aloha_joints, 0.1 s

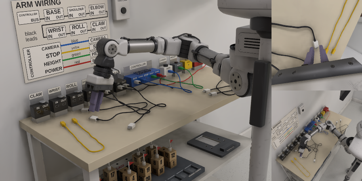R joints 23 97 -81 105 99 -77 65, 669 317 46, 5 33 -94, -32 90 30, 19. Torso joints 437. Base. Camera -255 920 460, 72 -63 -31, -67 -74 -6
[0.399, 1.697, -1.412, 1.834, 1.722, -1.350, 1.133, 0.17, 0.437, 0.000, 0.000, 0.000]

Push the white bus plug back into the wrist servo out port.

[0.285, 1.825, -1.481, 1.807, 1.689, -1.466, 1.194, 0.17, 0.437, 0.000, 0.000, 0.000]
